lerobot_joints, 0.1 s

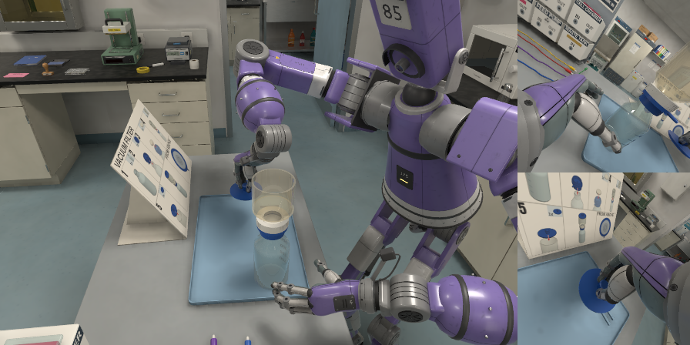R joints 139 48 -124 128 -97 104 -15, 394 -265 126, 1 0 -100, 0 -100 0, 13, tips 15 33 124, 23 60 125, 6 62 125, -10 42 56. L joints 46 56 -44 119 66 -16 65, 465 57 108, 0 -94 -34, -100 0 0, 96, tips 15 12 123, 21 -106 124, 4 -106 125, -13 -107 121. Torso joints 437. Base. Camera 819 422 712, -47 -69 -56, -82 57 0
{"right_j1.pos": 139.2, "right_j2.pos": 48.3, "right_j3.pos": -124.2, "right_j4.pos": 127.7, "right_j5.pos": -97.0, "right_j6.pos": 103.7, "right_j7.pos": -15.0, "right_grip.pos": 13, "right_thumb_x.pos": 15.0, "right_thumb_y.pos": 33.2, "right_thumb_z.pos": 123.6, "right_index_x.pos": 23.2, "right_index_y.pos": 60.0, "right_index_z.pos": 125.1, "right_middle_x.pos": 6.1, "right_middle_y.pos": 61.8, "right_middle_z.pos": 124.7, "right_ring_x.pos": -9.9, "right_ring_y.pos": 42.1, "right_ring_z.pos": 56.4, "left_j1.pos": 45.7, "left_j2.pos": 56.5, "left_j3.pos": -44.2, "left_j4.pos": 118.8, "left_j5.pos": 65.5, "left_j6.pos": -15.7, "left_j7.pos": 65.0, "left_grip.pos": 100, "left_thumb_x.pos": 15.5, "left_thumb_y.pos": 12.1, "left_thumb_z.pos": 123.1, "left_index_x.pos": 21.5, "left_index_y.pos": -105.9, "left_index_z.pos": 124.1, "left_middle_x.pos": 3.8, "left_middle_y.pos": -105.9, "left_middle_z.pos": 125.2, "left_ring_x.pos": -12.9, "left_ring_y.pos": -107.0, "left_ring_z.pos": 121.1, "t1.pos": 436.8, "forward.pos": 0.0, "left.pos": 0.0, "turn_left.pos": 0.0}

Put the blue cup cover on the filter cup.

{"right_j1.pos": 146.4, "right_j2.pos": 46.7, "right_j3.pos": -119.9, "right_j4.pos": 126.2, "right_j5.pos": -88.0, "right_j6.pos": 108.4, "right_j7.pos": -18.2, "right_grip.pos": 0, "right_thumb_x.pos": 16.0, "right_thumb_y.pos": 47.2, "right_thumb_z.pos": 118.6, "right_index_x.pos": 22.2, "right_index_y.pos": 53.0, "right_index_z.pos": 122.1, "right_middle_x.pos": 6.1, "right_middle_y.pos": 54.8, "right_middle_z.pos": 121.7, "right_ring_x.pos": -9.9, "right_ring_y.pos": 42.4, "right_ring_z.pos": 55.9, "left_j1.pos": 45.7, "left_j2.pos": 56.5, "left_j3.pos": -44.0, "left_j4.pos": 118.9, "left_j5.pos": 65.4, "left_j6.pos": -15.8, "left_j7.pos": 65.2, "left_grip.pos": 100, "left_thumb_x.pos": 14.7, "left_thumb_y.pos": 11.7, "left_thumb_z.pos": 122.8, "left_index_x.pos": 21.4, "left_index_y.pos": -106.0, "left_index_z.pos": 124.5, "left_middle_x.pos": 3.8, "left_middle_y.pos": -105.8, "left_middle_z.pos": 125.1, "left_ring_x.pos": -12.8, "left_ring_y.pos": -106.1, "left_ring_z.pos": 121.1, "t1.pos": 436.5, "forward.pos": -0.1, "left.pos": 0.1, "turn_left.pos": 0.0}
